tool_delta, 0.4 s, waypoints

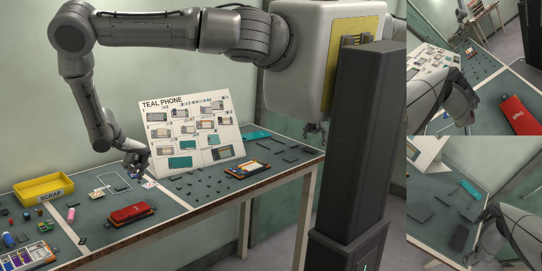R 499 640 1583, -1 100 1, -63 -1 78, 52, tips 11 4 134, 16 97 136, 7 47 81, -11 43 72. L -198 600 1137, 1 100 0, -77 0 -63, 0, tips 22 -48 87, 19 -51 134, 7 -47 80, -11 -44 71. Base. Camera 697, 1 37 93, 100 -2 0

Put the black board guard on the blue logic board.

R521503536499500500501t500500500i500500500m500500500r500500500 L500500500500500500500t500500501i500499501m500500500r500501500 B500500500
